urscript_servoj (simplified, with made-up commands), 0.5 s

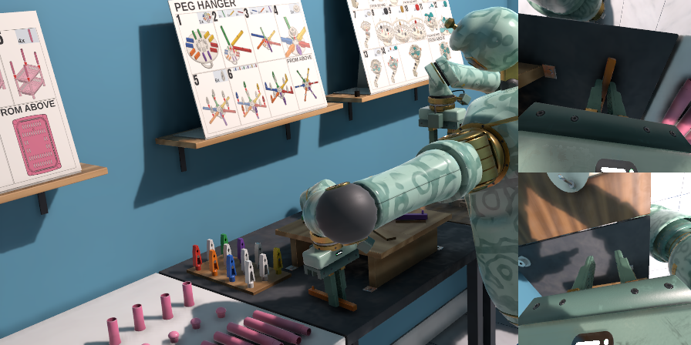R joints 112 55 -75 130 150 -128 -147, 409 -212 191, 1 0 -100, -100 0 -1, 36. L joints 89 90 -91 138 106 -88 -112, 347 338 19, -1 -10 -100, 11 99 -10, 11. Torso joints 186. Base. Camera -442 1325 610, 68 -69 -24, -72 -69 -9
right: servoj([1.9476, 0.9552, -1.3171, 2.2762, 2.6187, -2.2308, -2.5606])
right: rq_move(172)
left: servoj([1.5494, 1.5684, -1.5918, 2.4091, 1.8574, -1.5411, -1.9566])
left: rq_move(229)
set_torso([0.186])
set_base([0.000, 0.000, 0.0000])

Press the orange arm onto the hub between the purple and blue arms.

left: servoj([1.6866, 1.4702, -1.4301, 2.4401, 2.1572, -1.8109, -1.1253])
left: rq_move(255)
